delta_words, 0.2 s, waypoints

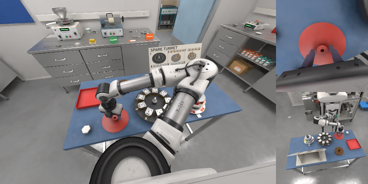R -140 520 256, 0 100 -1, 98 0 -19, 50. Base. Head -9 49. Camera 548, 0 75 66, 100 0 0

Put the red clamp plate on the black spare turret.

R down 8 close 24 B500500500
